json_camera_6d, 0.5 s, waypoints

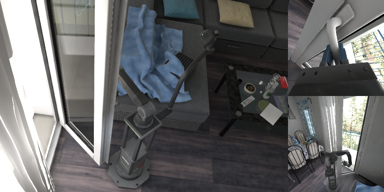R -295 136 2074, -39 85 -36, -47 -52 -71, 18. Camera 2531, 15 -56 -81
{"arm": {"position": [-0.295, 0.136, 2.074], "rotation": [0.790, 0.109, -0.604, -0.474, -0.517, -0.713], "gripper": 0.018}}

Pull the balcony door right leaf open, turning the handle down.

{"arm": {"position": [-0.253, 0.128, 2.111], "rotation": [0.658, -0.248, -0.711, -0.719, -0.487, -0.496], "gripper": 0.000}}
